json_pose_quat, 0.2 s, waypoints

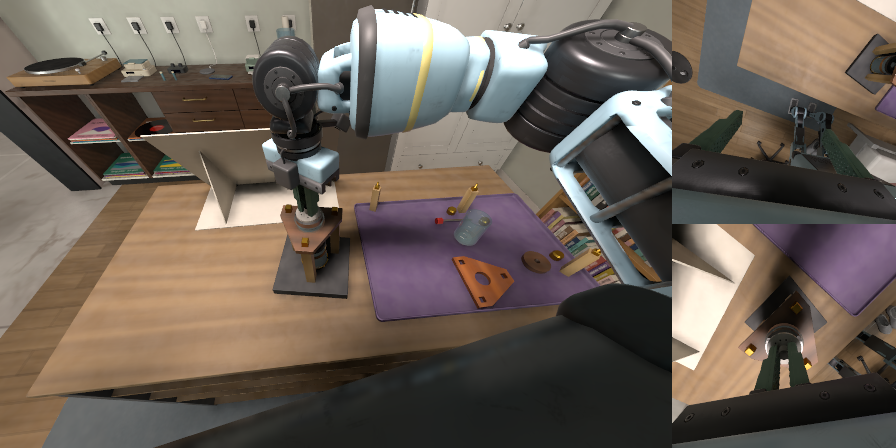R 496 -45 205, -1 0 -100, -76 -65 1, 12. L 330 300 383, 0 0 -100, 0 -100 0, 110. Base. Camera 197 -20 503, 62 -17 -76, -26 -97 0
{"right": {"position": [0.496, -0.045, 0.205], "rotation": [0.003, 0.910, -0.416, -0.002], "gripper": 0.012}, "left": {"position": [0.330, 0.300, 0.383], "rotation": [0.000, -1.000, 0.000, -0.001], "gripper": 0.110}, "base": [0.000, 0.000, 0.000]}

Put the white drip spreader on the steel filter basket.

{"right": {"position": [0.496, -0.045, 0.201], "gripper": 0.000}, "left": {"position": [0.330, 0.299, 0.383], "rotation": [0.000, -1.000, 0.000, 0.000]}}
